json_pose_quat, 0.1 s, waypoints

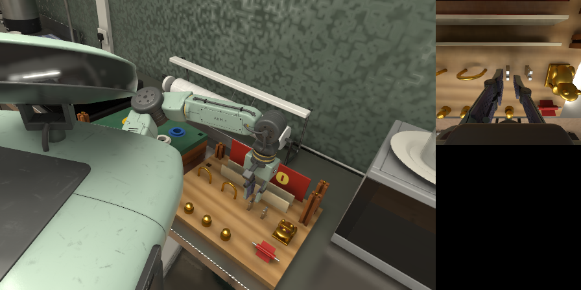R 478 -341 86, 0 0 -100, -47 -88 0, 20. Base. Camera -147 -266 704, 80 7 -59, 16 -98 11
{"arm": {"position": [0.478, -0.341, 0.086], "rotation": [0.002, 0.970, -0.245, 0.000], "gripper": 0.020}, "base": [0.000, 0.000, 0.000]}

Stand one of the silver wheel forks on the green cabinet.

{"arm": {"position": [0.479, -0.340, 0.060], "rotation": [0.001, 0.971, -0.241, -0.003]}, "base": [0.000, 0.000, 0.001]}
